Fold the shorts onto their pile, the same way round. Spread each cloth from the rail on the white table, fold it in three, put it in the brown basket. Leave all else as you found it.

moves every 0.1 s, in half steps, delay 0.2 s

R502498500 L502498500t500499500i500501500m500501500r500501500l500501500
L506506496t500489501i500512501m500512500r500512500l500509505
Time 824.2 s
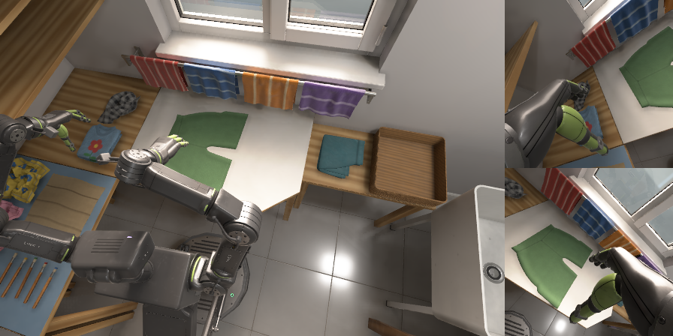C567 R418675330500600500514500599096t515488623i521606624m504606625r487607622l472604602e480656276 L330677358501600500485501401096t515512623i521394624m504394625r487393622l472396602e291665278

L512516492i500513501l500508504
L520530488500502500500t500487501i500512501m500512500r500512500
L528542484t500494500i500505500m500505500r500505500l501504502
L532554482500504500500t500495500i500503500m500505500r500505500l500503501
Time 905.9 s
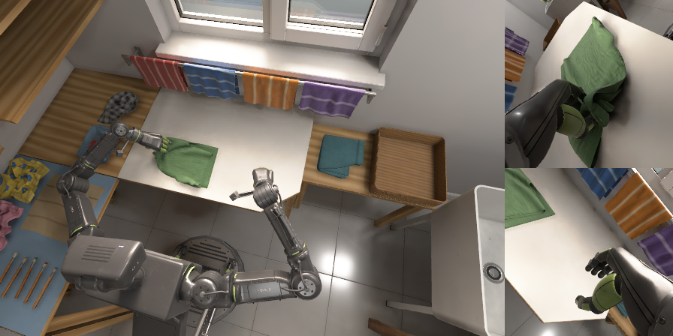C567 R486737328500600500489500599050t515514624i521579625m504579625r488580622l473582609e523715243 L364765386505598518403501524001t520458620i520434623m504450626r487447622l472416611e296727328

Li500516495r500502500
Lt501472484r500502500
hold
Li500517494
Lr500501500
L498512498
hold
L496510498
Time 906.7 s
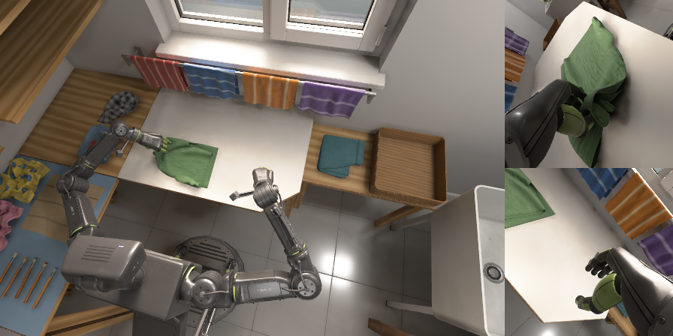C567 R486737328500600500489500599050t515514624i521579625m504579625r488580622l473582609e523715243 L364765387505598518403501524000t520458620i521435624m503450626r488451622l472416611e296727328

hold
Lm502517491
L498512498
hold
Lr500501500
hold
hold
L496510498
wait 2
L498498498
L498496496
L500488496t500472484i499518494
L501478494498500502500
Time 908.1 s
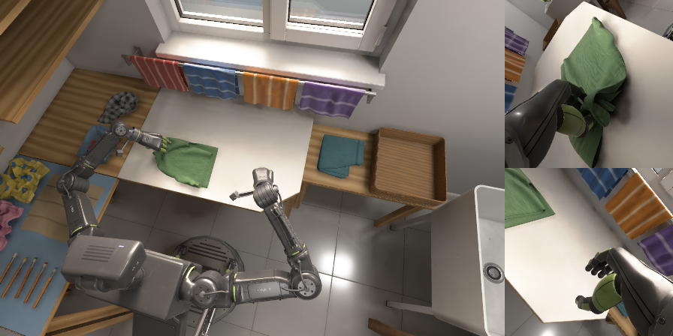C567 R486737329500600500489500599050t515514624i521579625m504579625r488580622l473582609e523715243 L364764386504598517403500524000t521456619i521435624m504450627r488452622l472415610e296727328

L503468494
L506464495
L508462497i500519493r500501500
L510464495
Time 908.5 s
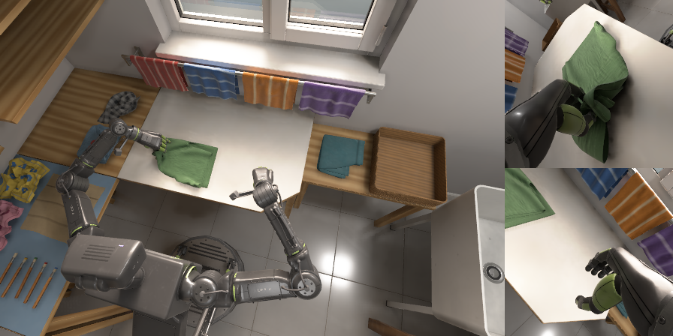C567 R486737329500600500489500599050t515514624i521579625m504579625r488580622l473582609e523715243 L365759386503599516403499524000t522454619i520434624m504451627r488452622l472415610e297725329

L512468495
L512470497
L510478497
L508484497
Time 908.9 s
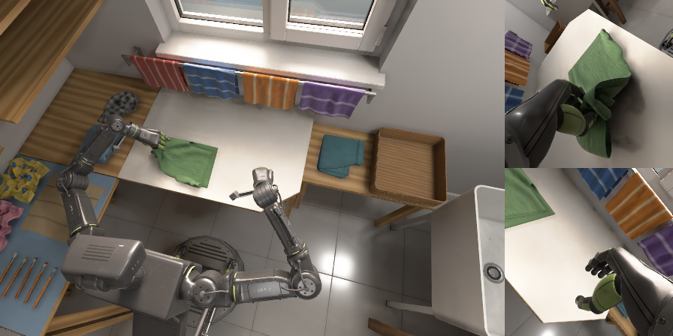C567 R486737329500600500489500599050t515514624i521579625m504579625r488580622l473582609e523715243 L367752385504599516403499524000t522454619i521434624m504451627r488453622l472415610e299722330

L504490498
hold
hold
L498498498
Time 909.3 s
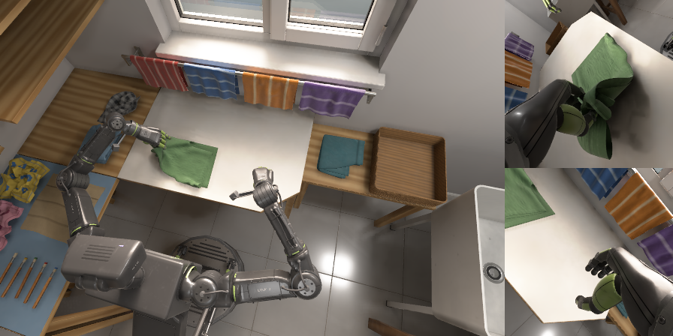C567 R486737329500600500489500599050t515514624i521579625m504579625r488580622l473582609e523715243 L369750385503599516403499524000t522454619i521434624m504451627r488453622l472415610e299721330

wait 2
L504488496
L510474495
L517460492
L523452490e514472505
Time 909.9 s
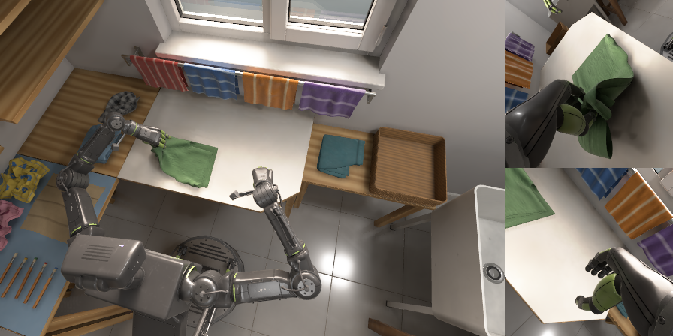C567 R486737329500600500489500599050t515514624i521579625m504579625r488580622l473582609e523715243 L370747384503599516403500524000t522454619i521434624m504451627r488453622l472414610e300720331

L529444489
L529440491
L531438491
L529442491502498500500
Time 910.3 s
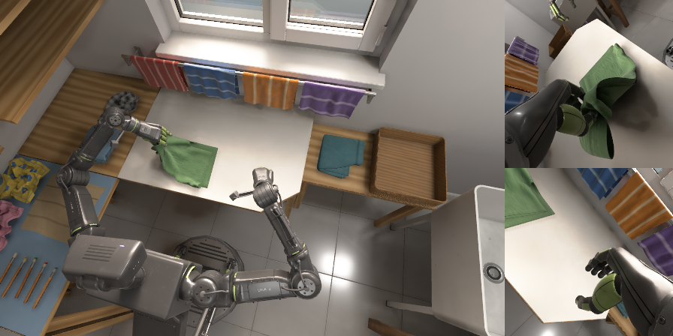C567 R486737329500600500489500599050t515514624i521579625m504579625r488580622l473582609e523716243 L376736382504599516403499524000t522454619i521434624m504451626r488453622l472414610e305714333

L531444493
L530446493
L530446493500496498500
L531446493500492498500e526464502
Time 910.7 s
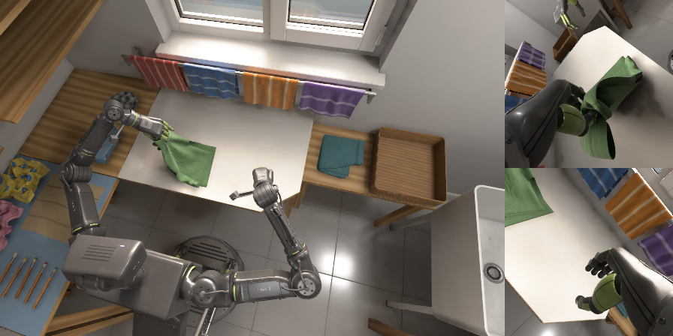C567 R486737329500600500489500599050t515514624i521579625m504579625r488580622l473582609e523716243 L383724381503599517403499524000t522454619i521434624m504451626r488453622l472414610e312708334

L534446495502484500500
L538444496502478500500
L538444500500476500500
L538444502500474500500
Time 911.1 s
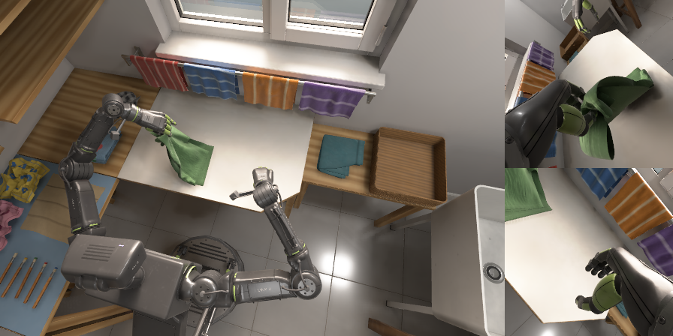C567 R486737329500600500489500599050t515514624i521579625m504579625r488580622l473582609e523715243 L391713380502598517401500513000t522454619i521434624m504451627r488453622l472414610e318700334

L537450505502474500500
L533454505502474500500
L525462506502476500500
L517470506502476500500
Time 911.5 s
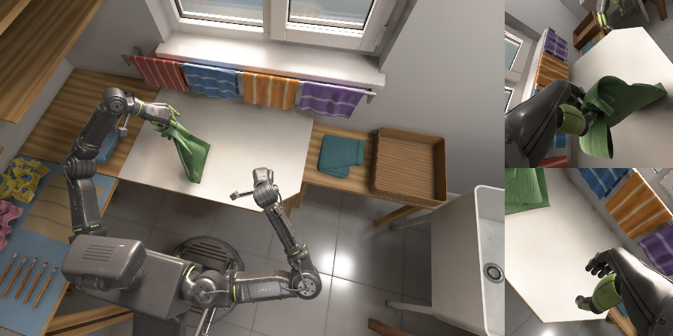C567 R486737329500600500489500599050t515514624i521579625m504579625r488580622l473582609e523715243 L399702381498599517400500493000t522454619i521434624m504451627r488453622l472414610e327692333

L509482507502476498500
L503488506502476496500e495486492
L499494506504474496500
L499494506504474498500
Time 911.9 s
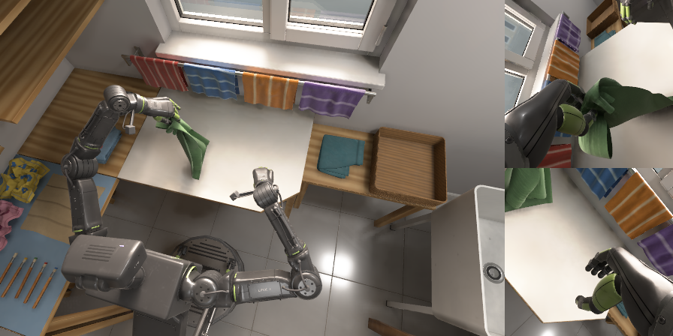C567 R486737329500600500489500599050t515514624i521579625m504579625r488580622l473582609e523715243 L402698383496598517403501475000t522454619i521434624m504451627r488453622l472414610e329688332

L499494508504476498500
L499494508504476496500
L497494508504476496500
L499494506504476498500
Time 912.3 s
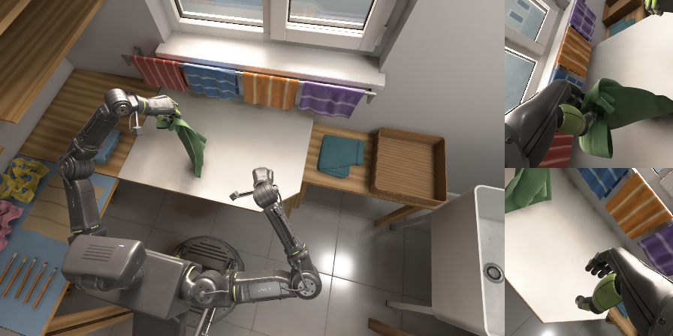C567 R486737329500600500489500599050t515514624i521579625m504579625r488580622l473582609e523715243 L402697385495598519410504457000t522453619i521434624m504451627r488453622l472414610e328687331

L499494506504474498500
L499494506504474496500
L499494508504476496500
L497494508504476498500e505486491
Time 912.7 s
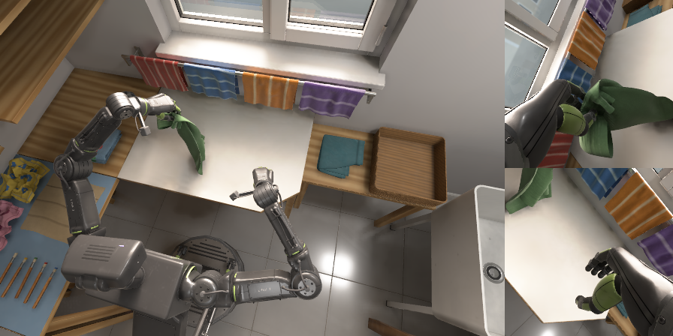C567 R486737329500600500489500599050t515514624i521579625m504579625r488580622l473582609e523715243 L402697387493598520418506443000t522453619i521434624m504451627r488453622l472414610e328685330

L497496508502476498500e507484491
L497496506502476496500
L497496508504476496500
L497496508504476498500
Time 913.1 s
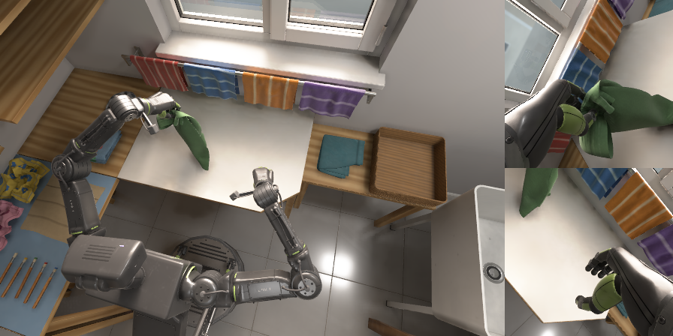C567 R486737329500600500489500599050t515514624i521579625m504579625r488580622l473582609e523715243 L402696390492598520432510427000t522453619i521434624m504451626r488453622l472414610e329682329

L497496508504474498500
L495496509504474498500
L493494509504476498500
L493494509504476498500
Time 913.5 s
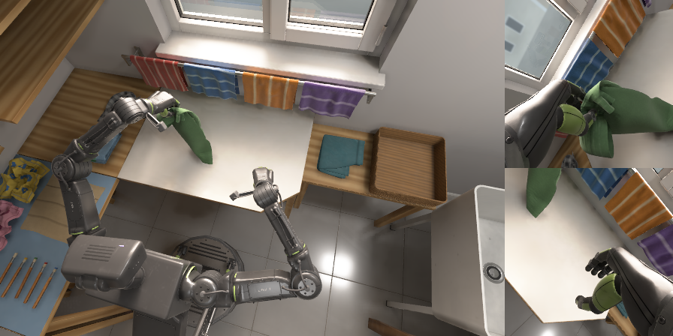C567 R486737329500600500489500599050t515514624i521579625m504579625r488580622l473582609e523715243 L402696392490597521445512417000t522453619i521434624m504451626r488453622l472414610e330681328

L495496509504474496500
L495498509504476496500
L493498509502478498500
L493496507502480498500
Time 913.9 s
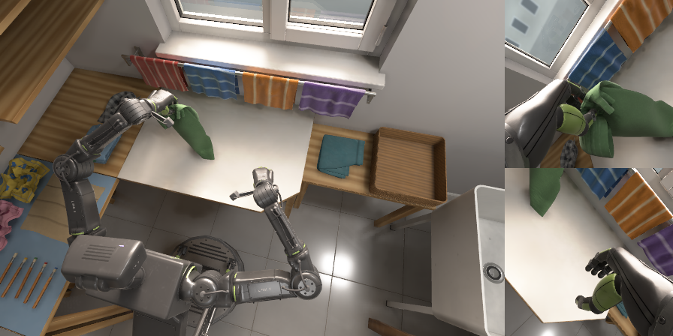C567 R486737329500600500489500599050t515514624i521579625m504579625r488580622l473582609e523715243 L401696394489597521462516409000t522453619i521434624m504451626r488453622l472414610e333679327

L492496505502484498500
L494498503502488500500
hold
hold
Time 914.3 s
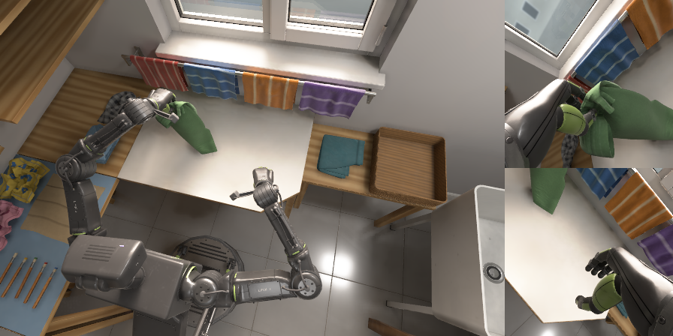C567 R486737329500600500489500599050t515514624i521579625m504579625r488580622l473582609e523715243 L400696396487597520475517405000t522453619i521434624m504451626r488453622l472414610e336679327

hold
hold
hold
L496496498
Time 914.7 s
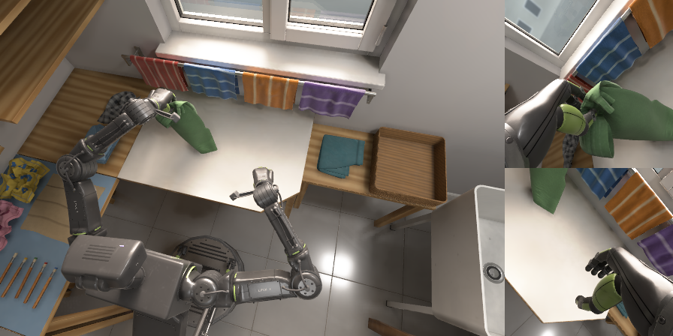C567 R486737329500600500489500599050t515514624i521579625m504579625r488580622l473582609e523715243 L400696396487597521477517404000t522453619i521434624m504451626r488453622l472414610e337678327

hold
hold
hold
hold
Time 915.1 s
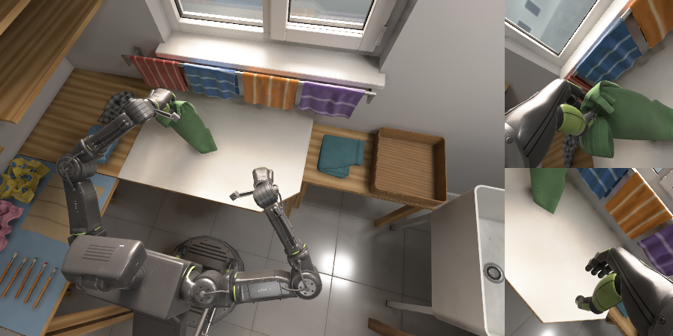C567 R486737329500600500489500599050t515514624i521579625m504579625r488580622l473582609e523715243 L400696396487597521477517404000t522453619i521434624m504451626r488453622l472414610e337678327

hold
hold
hold
hold
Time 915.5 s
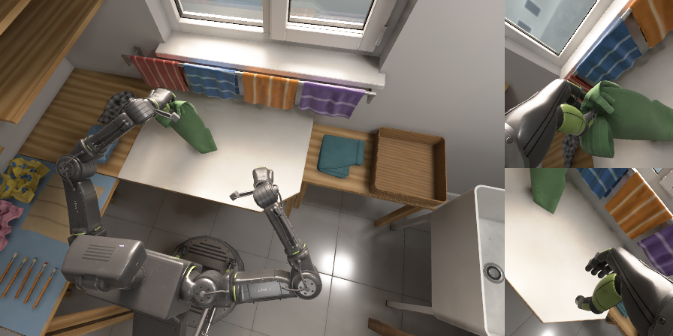C567 R486737329500600500489500599050t515514624i521579625m504579625r488580622l473582609e523715243 L400696396487597521477517404000t522453619i521434624m504451626r488453622l472414610e337678327

hold
hold
hold
hold
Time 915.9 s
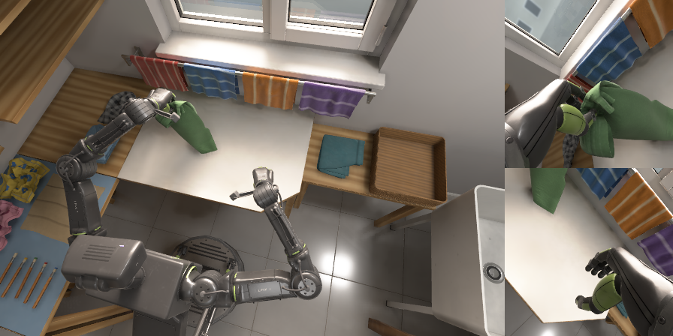C567 R486737329500600500489500599050t515514624i521579625m504579625r488580622l473582609e523715243 L400696396487597521477517404000t522453619i521434624m504451626r488453622l472414610e337678327

L498492500502500498500
L498488504e506492495
L499482510504500498500
L501476512506500499500
L501474514506498499500
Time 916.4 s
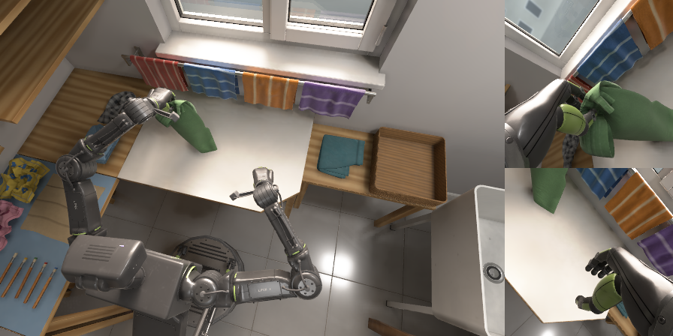C567 R486737329500600500489500599050t515514624i521579625m504579625r488580622l473582609e523715243 L400694397488597521477518404000t522453619i521434624m504451626r488453622l472414610e338677326

L503472516508498497500
L501472514508500497500
L501476512506500497500
L501480510504500498500
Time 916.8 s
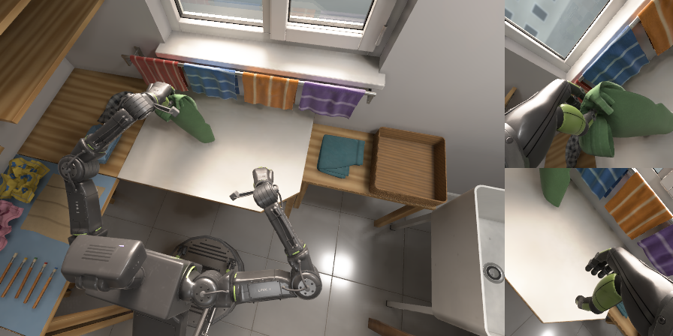C567 R486737329500600500489500599050t515514624i521579625m504579625r488580622l473582609e523715243 L401689401488596526477523405000t522453619i521434624m504451626r488453622l472414610e341677326

L499486506504500500500
L498492502
hold
hold
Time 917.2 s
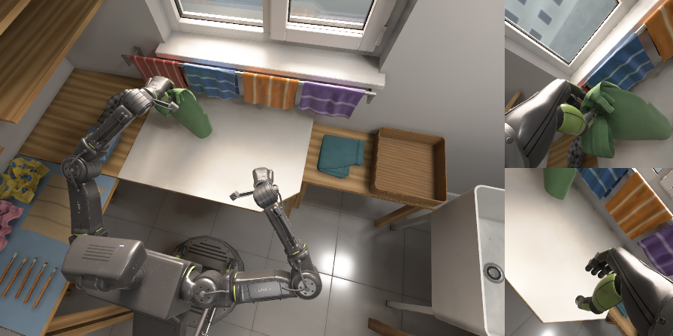C567 R486737329500600500489500599050t515514624i521579625m504579625r488580622l473582609e523715243 L402686403489595529477526406000t522453619i521434624m504451626r488453622l472414610e343676325

hold
hold
hold
hold
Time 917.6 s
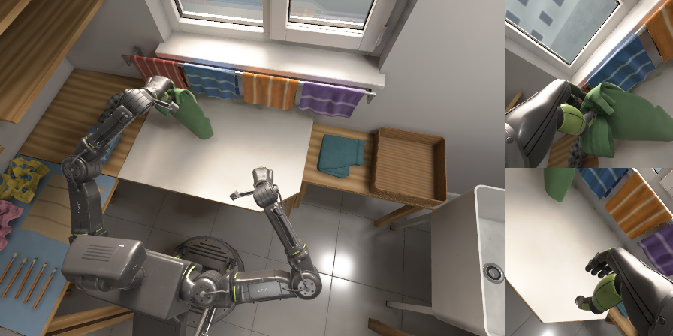C567 R486737329500600500489500599050t515514624i521579625m504579625r488580622l473582609e523715243 L402686403489595529477526406000t522453619i521434624m504451626r488453622l472414610e343676325

hold
hold
hold
hold
